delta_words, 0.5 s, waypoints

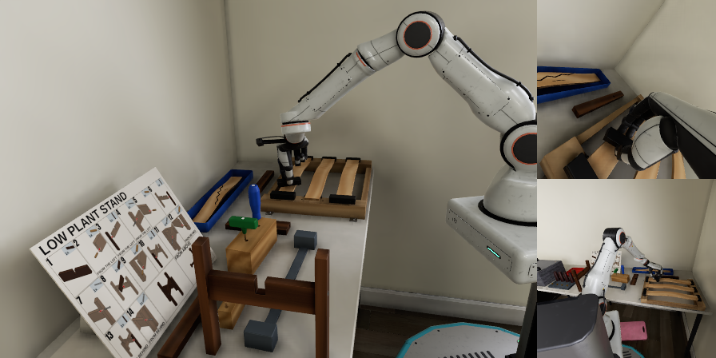R 45 527 1357, 5 99 14, -10 -13 99, 24, tips 21 43 177, 34 88 179, 9 89 179, -14 57 94, -30 55 85. Camera 614, -2 36 93, 100 5 0

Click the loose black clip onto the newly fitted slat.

R up 10 near 2 tipaway 0 close 18t503529490i498486495m499488494r500500492l501501492
